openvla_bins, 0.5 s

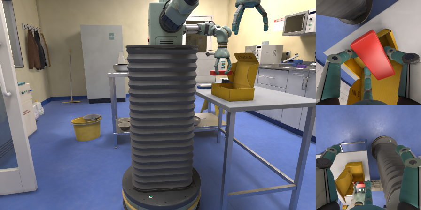R 374 -325 817, 1 97 25, -90 -9 42, 138, tips 0 -77 146, 66 39 147, -67 39 147. L 410 -215 1245, 1 97 25, -16 -25 96, 59, tips 0 48 147, 27 -18 146, -27 -18 145. Base. Camera 1071, -1 -97 -25

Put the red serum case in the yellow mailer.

128 128 128 128 128 128 248 128 128 128 128 128 128 128 128 128 162 147 138 128 126 128 79 128 128 128 128 128 128 128 128 128 128 128 128
